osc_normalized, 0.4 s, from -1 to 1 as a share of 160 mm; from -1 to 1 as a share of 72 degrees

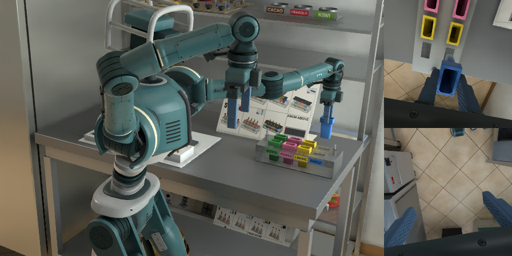R 387 -294 492, 0 0 -100, 0 100 0, 110. L 526 571 204, 0 -1 -100, 17 99 -1, 29. Base. Camera 680 -1477 930, -30 88 -36, 94 33 2

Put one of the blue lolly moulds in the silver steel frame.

[0.000, 0.000, 0.000, 0.000, 0.000, 0.000, -1.00, 0.004, 0.008, -0.069, 0.000, 0.000, 0.000, 0.58, 0.000, 0.000, 0.000]
